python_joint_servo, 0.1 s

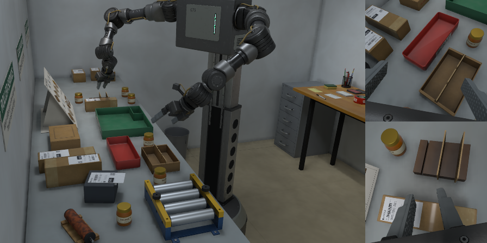R joints 65 75 -116 99 -64 -42 42, 262 -665 945, -11 -56 -82, -98 19 0, 32. L joints 82 36 -121 71 -13 34 -138, 631 194 1043, 12 -74 -66, -96 9 -27, 110. Torso joints 945. Base. Camera 1691 1119 1570, -74 -58 -35, -63 78 4
right.servo_j([1.130, 1.301, -2.020, 1.733, -1.115, -0.729, 0.739])
right.gripper.move(0.032)
left.servo_j([1.435, 0.622, -2.110, 1.232, -0.220, 0.596, -2.414])
left.gripper.move(0.110)
torso.move(0.945)
base.move(0.000, 0.000, 0.000)

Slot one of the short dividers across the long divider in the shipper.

right.servo_j([1.104, 1.328, -2.002, 1.613, -1.096, -0.614, 0.768])
